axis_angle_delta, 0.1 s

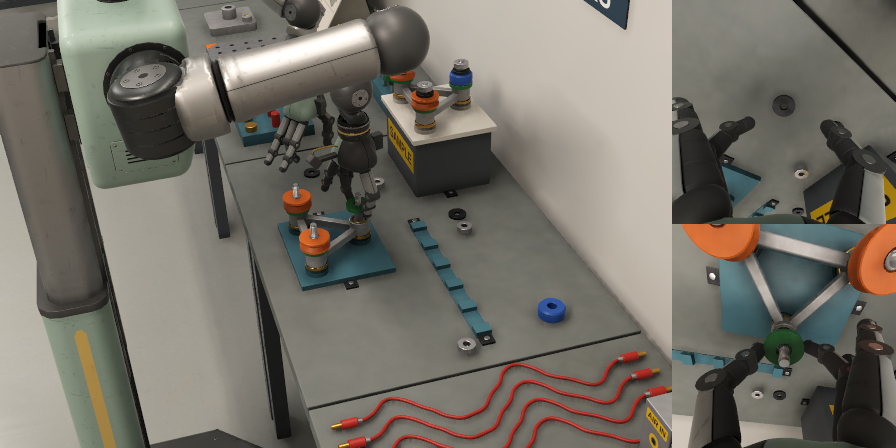R 421 32 99, 1 1 -100, -27 96 0, 41, tips 0 -31 145, 23 86 142, 0 28 146, -23 78 145. L 395 324 62, 1 0 -100, 86 52 0, 76, tips 0 53 145, 23 -100 131, 0 -41 143, -23 -100 131. Base. Camera 45 -1434 1067, 18 81 -56, 96 -26 -6

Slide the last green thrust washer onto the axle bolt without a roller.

right position: 0.0 0.0 -1.5; rotation: -0.14 -0.75 0.65 0.1; gripper: 2.7; thumb: 0.0 1.2 -0.3; index: 0.0 0.0 0.0; middle: 0.0 -1.7 -0.5; ring: 0.0 0.1 0.0
left position: -0.1 0.0 -0.7; gripper: 6.1; thumb: 0.0 -0.8 -0.2; index: 0.0 -0.3 -0.3; middle: 0.0 0.7 -1.1; ring: 0.0 -0.3 -0.3
base: 0.0 0.0 0.0
